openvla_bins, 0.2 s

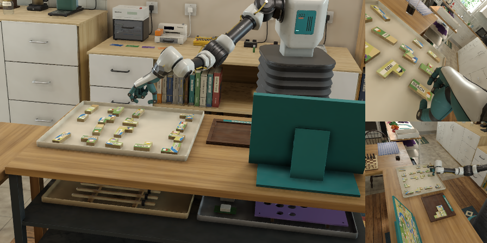R -157 -69 2039, -3 94 35, -98 -9 15, 23, tips 17 21 106, 17 74 108, 6 44 74, -10 40 66, -21 39 59. Base. Camera 708, 3 -94 -35

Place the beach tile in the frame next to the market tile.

128 128 128 128 128 128 62 128 128 128 128 128 128 128 128 128 128 128 128 128 128 128 130 136 120
